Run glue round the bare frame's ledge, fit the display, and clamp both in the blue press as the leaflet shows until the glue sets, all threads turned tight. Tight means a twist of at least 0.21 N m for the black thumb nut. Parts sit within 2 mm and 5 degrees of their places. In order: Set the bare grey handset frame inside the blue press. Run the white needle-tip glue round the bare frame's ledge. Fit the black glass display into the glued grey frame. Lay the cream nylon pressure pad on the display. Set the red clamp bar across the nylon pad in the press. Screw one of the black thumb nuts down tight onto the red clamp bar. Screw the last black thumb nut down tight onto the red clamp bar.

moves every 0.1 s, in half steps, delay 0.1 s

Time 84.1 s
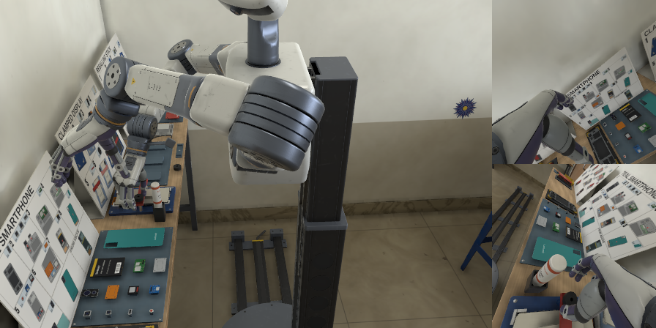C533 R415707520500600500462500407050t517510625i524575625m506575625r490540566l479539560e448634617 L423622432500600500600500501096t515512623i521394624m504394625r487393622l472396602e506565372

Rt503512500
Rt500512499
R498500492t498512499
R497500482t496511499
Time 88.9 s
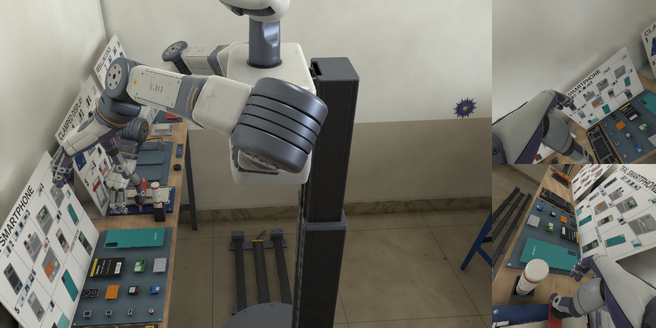C533 R410708519501600500461500408036t541524621i524575625m506575625r490540566l479539560e446633616 L424622431500600500600500502096t515512623i521394624m504394625r487393622l472396602e506565372

R520500513t477502502
R517500495t476493503
R513500488t478488503
Rt476485502
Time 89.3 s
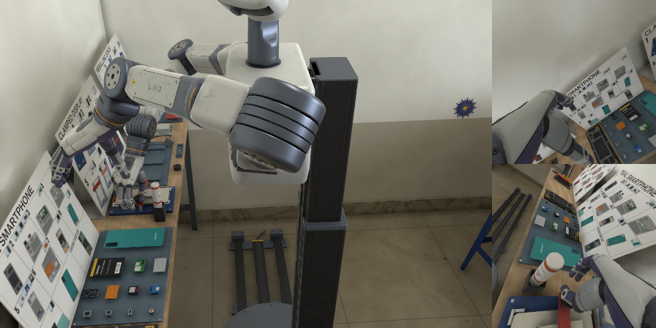C533 R414708521500600499462500408023t528536621i524575625m506575625r490540566l479539560e448634617 L423622431500600500600500502096t515512623i521394624m504394625r487393622l472396602e506565372

R498500499t474485500
Rt476484500
Rt476482499
Rt477480499
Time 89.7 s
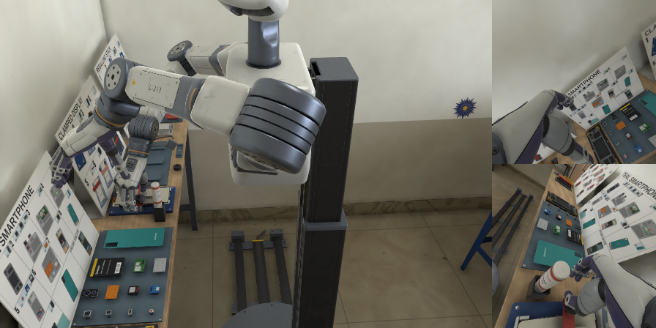C533 R417707518501600499462499408029t517531622i524575625m506575625r490540566l479539560e447635617 L424622431500600500600500501096t515512623i521394624m504394625r487393622l472396602e506565372

R490502501t492491502m500499500
R497502484t498498501i499497500m500497499r500500499l500500499
R506502486t500506499i499495499m500494498r500500497l500500497
R514502513t501511497i499493499m500493498
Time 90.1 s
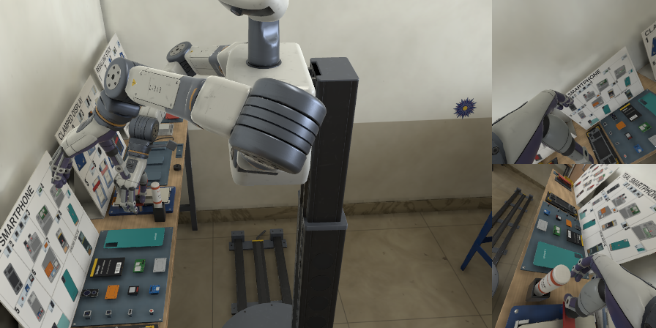C533 R417708516500600500462500408032t514526624i524574625m506573625r490540566l479539559e446636615 L423622431500600500600500501096t515512623i521394624m504394625r487393622l472396602e506565372

R510500541r500500497l501500497
R492500557t500490502i501500501m501501502r500500502l500500502
R477502549i501502501r500500502l500500502
R477504530t496482504
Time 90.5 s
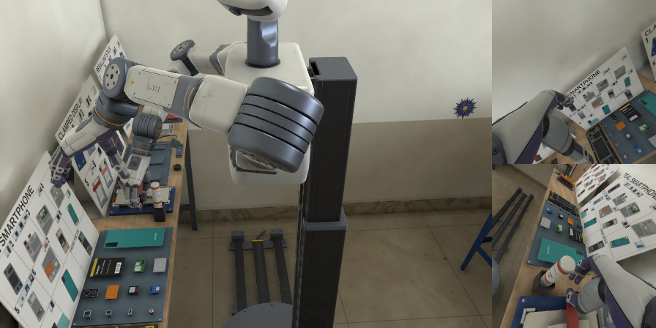C533 R418707523500600499462499407017t521537621i523569625m506569625r490540564l479539558e451633620 L424622431500600500600500501096t515512623i521394624m504394625r487393622l472396602e506565372

R485504513502488499500t492484502m500501500r500500501l500500501e489478497
R496502501502464499500t497495500e470466484
R498500499500442500500t500501500
R500500500500430500500t501504500
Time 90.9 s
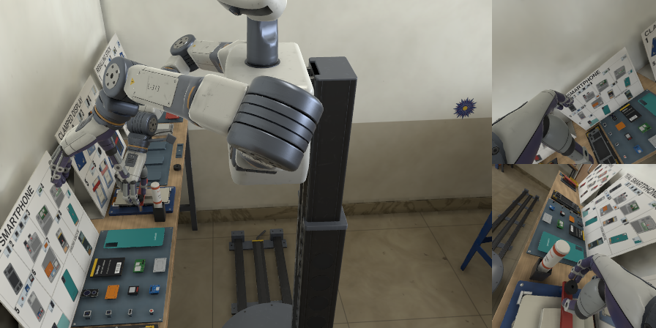C533 R415708526500600501476501403037t514519624i524570625m507571625r490540566l479539559e448628619 L423623432500600500600500501096t515512623i521394624m504394625r487393622l472396602e506565372

R501498498500422500500
R501498498498438499500
R499498498498468499500
R500500500
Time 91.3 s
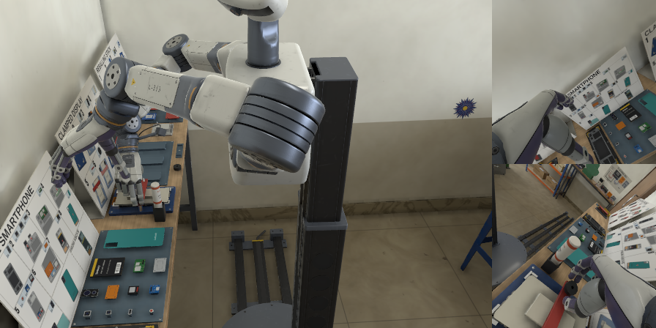C533 R415708526500600500521500402033t515523624i524570625m506571625r490540566l479539559e444630615 L423623431500600500600500501096t515512623i521394624m504394625r487393622l472396602e506565372

hold
hold
Rt500505500i500495500m500495500
hold
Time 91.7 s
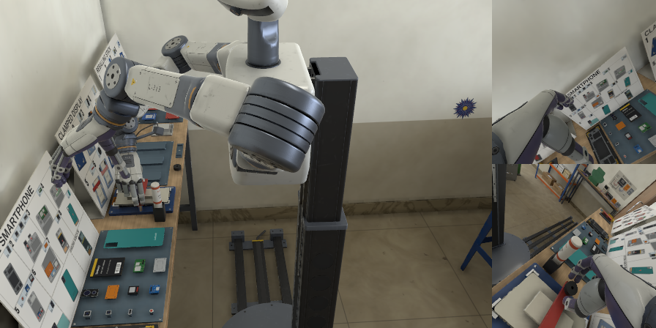C533 R415708526500600500522500402033t515523624i524570625m506571625r490540566l479539559e444630615 L423622431500600500600500501096t515512623i521394624m504394625r487393622l472396602e506565372

Rt500505500m500495500
Rt500505500i500495500m500495500
Rt500499500i500495500m500495500
Rt500499500i500497500m500499500
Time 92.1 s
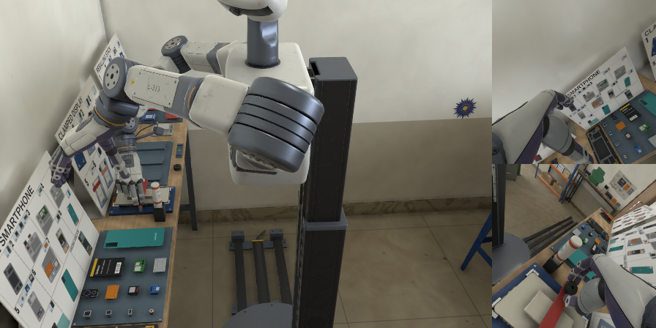C533 R415708526500600500522500402023t515527625i524566625m506565625r490540566l479539559e444630615 L423622431500600500600500501096t515512623i521394624m504394625r487393622l472396602e506565372

Rt502518495i499493498m499492497r500501499l500500499
Rt504535487i497486495m499486493r500500497l500500497
R501500502500504500500t504538483i497484493m499483491l501500497
R500500500500522500500r500500497
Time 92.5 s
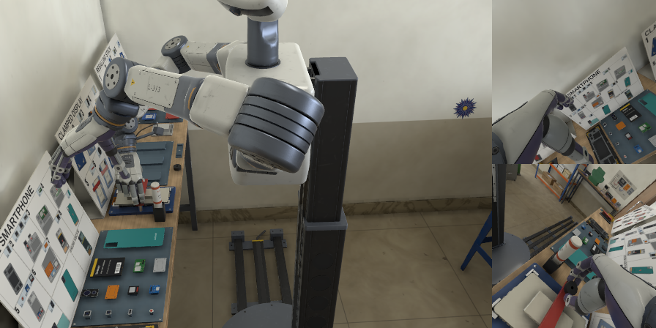C533 R415708526500600500522500402020t515529624i524563625m506563625r490540565l478539558e444630615 L423623431500600500600500501096t515512623i521394624m504394625r487393622l472396602e506565372

R500500500500542500500t506538481i497481492m499482490r500500497l501501498
R500500500501554502500t507539480m499480490l501501498
R500500500501558502500r500500497l500500498
R498500499500556500500r500500497l500500498
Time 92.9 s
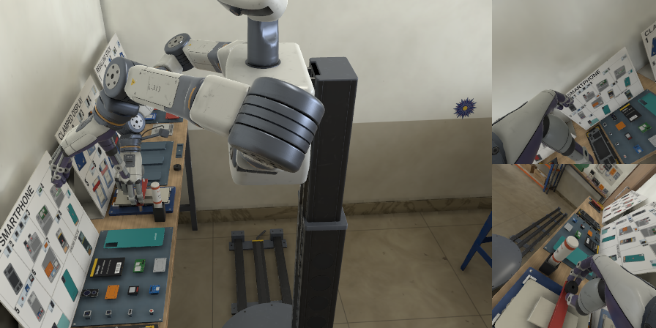C533 R415708526500600500494500400018t512531624i524563625m504564625r490540561l479540555e447628618 L423622431500600500600500501096t515512623i521394624m504394625r487393622l472396602e506565372

R498500499499556498500
R498500499500556500500t511538481i496481492r500501498l500501498
R499500498500554500500
R498500501500544500500t515538481i496480492r499501498l500501498
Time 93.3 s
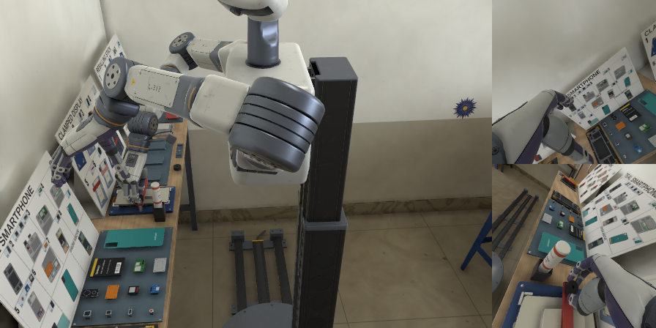C533 R416708526500600500462500407017t508531623i524563625m504564625r491540558l479540553e450630620 L423622431500600500600500501096t515512623i521394624m504394625r487393622l472396602e506565372

R498500501500530500500
R498500501501522502500
R498500501500520500500t517538480r500502499e504510499
R498500501500522500500
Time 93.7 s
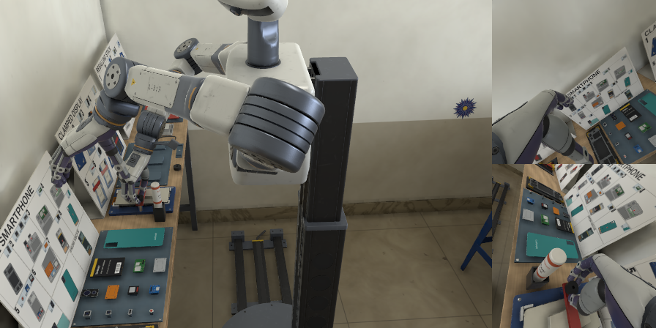C533 R416708526500600500442500418017t507531623i524562624m504564625r490541556l478541551e453635621 L423622431500600500600500501096t515512623i521394624m504394625r487393622l472396602e506565372

R498500501502520499500t518539480
R500500500500494500500
hold
hold
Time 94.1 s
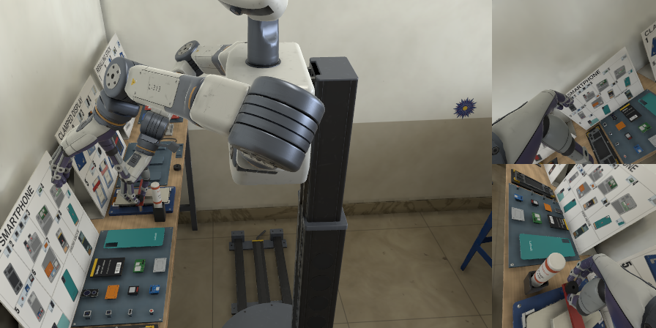C533 R416708526500600500439500421017t510531623i524563625m504564625r490543556l478541551e453635621 L423622431500600500600500501096t515512623i521394624m504394625r487393622l472396602e506565372

Rt516539479
hold
Rt510523492i498488496m501489495
R500502500t499502500i500499500m500499500
Rt498498500i500502500m500502500
Rt499496500i499504500m499504500
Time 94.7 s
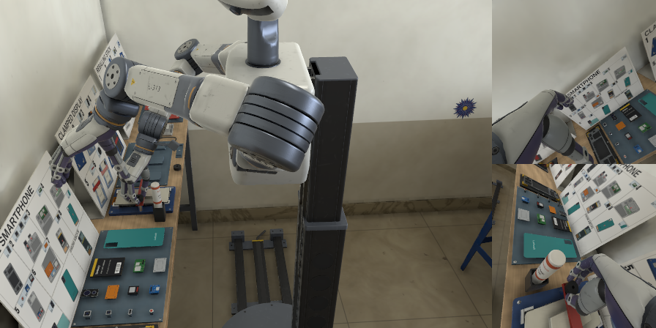C533 R416708526500600499439499420020t511529624i525563625m504565625r490543556l478541551e453635621 L423622431500600500600500501096t515512623i521394624m504394625r487393622l472396602e506565372

R500496500t501490500i500510500m500509500r500499502l500499501
R500486500t503490500i500511500m501510500r500499504l500499503
R501470504500498500500t503494500i500507500m502505500l500499503
R503456512500496500500t503499500i499501500m502500500r500499506l501499506
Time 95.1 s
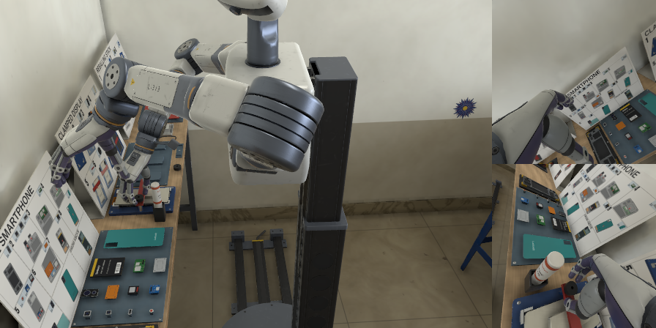C533 R416707526500600499439500421039t512520624i525574625m505574625r490542558l478540553e453635621 L423623431500600500600500501096t515512623i521394624m504394625r487393622l472396602e506565372

R510456533500492500500
R523472562500488500500r500500504l500500503
R533492590500486500500r500500502l500500502
R537502604500484500500r500500502
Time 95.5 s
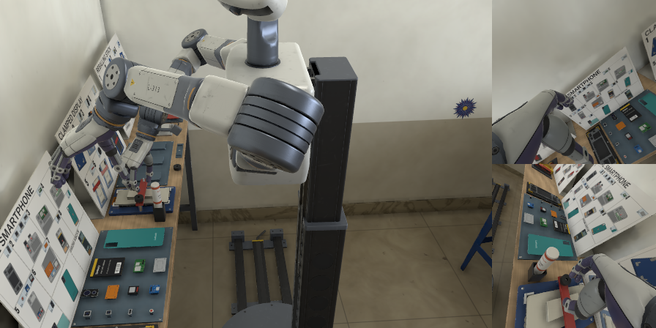C533 R419700534500600500444500417038t515520624i524573625m506573625r490541564l478540558e459628626 L423623431500600500600500501096t515512623i521394624m504394625r487393622l472396602e506565372

R537506604500484500500
R537506604500484500500r500499501l500500501
R536506602502484499500r500499501
R534506602502484499500
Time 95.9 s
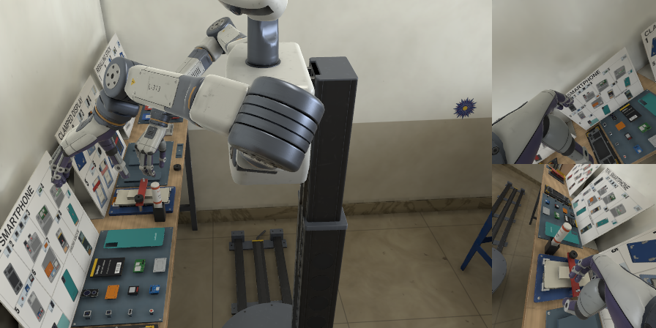C533 R426701555500600499453499412037t515520624i524573625m506573625r490540565l478539559e480621636 L423622431500600500600500501096t515512623i521394624m504394625r487393622l472396602e506565372

R536508602501484498500
R537510604499484498500
R534520594500484500500
R527540577500484500500
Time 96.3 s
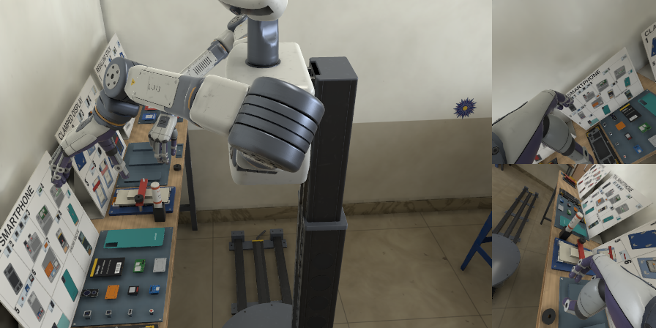C533 R434703577500600500464500407037t515520624i524573625m506573625r490540566l478539559e501616639 L423622431500600500600500501096t515512623i521394624m504394625r487393622l472396602e506565372

R519554551502486499500
R507554525
R500540508
R500520500500498500500
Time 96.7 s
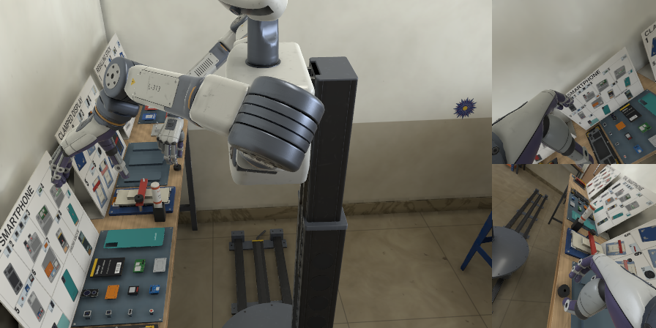C533 R437713584500600500470500405037t515520624i524573625m506573625r490540566l478539559e499617639 L423622431500600500600500501096t515512623i521394624m504394625r487393622l472396602e506565372

hold
hold
R500500500
R500502500
